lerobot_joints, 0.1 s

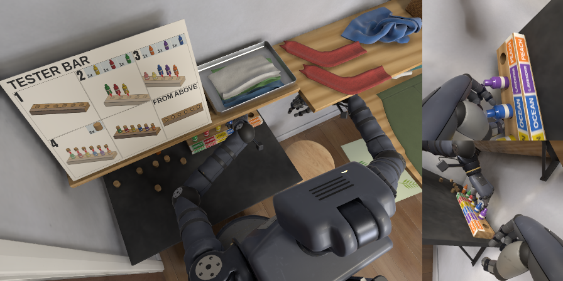R joints 1 52 6 81 118 -74 -73, 469 -386 73, 16 50 -85, 52 69 50, 10, tips 15 29 124, 15 65 125, 6 43 74, -10 40 66, -21 39 60. L joints 49 -2 -70 83 5 -70 5, 572 -127 63, 52 31 -80, -52 85 -1, 17, tips 15 -24 124, 15 -67 126, 7 -45 63, -10 -43 56, -22 -41 51. Torso joints 672. Base. Camera 98 219 1085, 38 -20 -90, -47 -88 0
{"right_j1.pos": 1.5, "right_j2.pos": 52.3, "right_j3.pos": 6.3, "right_j4.pos": 80.8, "right_j5.pos": 118.1, "right_j6.pos": -74.3, "right_j7.pos": -73.2, "right_grip.pos": 11, "right_thumb_x.pos": 15.4, "right_thumb_y.pos": 28.9, "right_thumb_z.pos": 124.2, "right_index_x.pos": 15.5, "right_index_y.pos": 64.8, "right_index_z.pos": 125.2, "right_middle_x.pos": 6.2, "right_middle_y.pos": 43.2, "right_middle_z.pos": 74.3, "right_ring_x.pos": -9.6, "right_ring_y.pos": 39.9, "right_ring_z.pos": 65.6, "right_little_x.pos": -21.1, "right_little_y.pos": 39.3, "right_little_z.pos": 59.9, "left_j1.pos": 49.1, "left_j2.pos": -1.6, "left_j3.pos": -70.3, "left_j4.pos": 83.2, "left_j5.pos": 5.1, "left_j6.pos": -70.2, "left_j7.pos": 4.8, "left_grip.pos": 18, "left_thumb_x.pos": 15.2, "left_thumb_y.pos": -23.8, "left_thumb_z.pos": 124.0, "left_index_x.pos": 15.1, "left_index_y.pos": -67.3, "left_index_z.pos": 125.9, "left_middle_x.pos": 6.8, "left_middle_y.pos": -44.9, "left_middle_z.pos": 62.5, "left_ring_x.pos": -10.0, "left_ring_y.pos": -43.2, "left_ring_z.pos": 55.8, "left_little_x.pos": -21.9, "left_little_y.pos": -41.5, "left_little_z.pos": 50.6, "t1.pos": 671.6, "forward.pos": 0.0, "left.pos": 0.0, "turn_left.pos": 0.0}

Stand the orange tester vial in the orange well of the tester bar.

{"right_j1.pos": 1.5, "right_j2.pos": 52.3, "right_j3.pos": 6.3, "right_j4.pos": 80.8, "right_j5.pos": 118.1, "right_j6.pos": -74.3, "right_j7.pos": -73.2, "right_grip.pos": 11, "right_thumb_x.pos": 15.3, "right_thumb_y.pos": 29.4, "right_thumb_z.pos": 124.2, "right_index_x.pos": 15.4, "right_index_y.pos": 64.0, "right_index_z.pos": 125.1, "right_middle_x.pos": 6.0, "right_middle_y.pos": 43.6, "right_middle_z.pos": 73.7, "right_ring_x.pos": -9.6, "right_ring_y.pos": 39.9, "right_ring_z.pos": 65.6, "right_little_x.pos": -20.9, "right_little_y.pos": 39.3, "right_little_z.pos": 60.0, "left_j1.pos": 49.1, "left_j2.pos": -1.6, "left_j3.pos": -70.3, "left_j4.pos": 83.2, "left_j5.pos": 5.2, "left_j6.pos": -70.1, "left_j7.pos": 4.8, "left_grip.pos": 19, "left_thumb_x.pos": 15.3, "left_thumb_y.pos": -23.4, "left_thumb_z.pos": 124.0, "left_index_x.pos": 15.1, "left_index_y.pos": -69.0, "left_index_z.pos": 125.9, "left_middle_x.pos": 6.8, "left_middle_y.pos": -43.4, "left_middle_z.pos": 68.0, "left_ring_x.pos": -10.0, "left_ring_y.pos": -41.7, "left_ring_z.pos": 59.8, "left_little_x.pos": -21.4, "left_little_y.pos": -40.0, "left_little_z.pos": 53.6, "t1.pos": 671.6, "forward.pos": 0.2, "left.pos": 0.0, "turn_left.pos": 0.0}
